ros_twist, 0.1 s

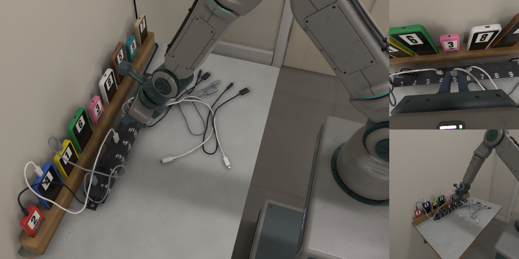R 636 -7 87, 58 1 -82, 0 -100 -1, 15. Base. Camera 281 528 891, 18 -55 -81, -95 -31 -1

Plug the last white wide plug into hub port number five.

twist: {linear: {x: 0.031, y: 0.001, z: -0.042}, angular: {x: -0.03, y: -0.03, z: 0.04}}
gripper: {position: 0.000}
cmd_vel: {linear: {x: 0.000, y: 0.000}, angular: {z: 0.00}}
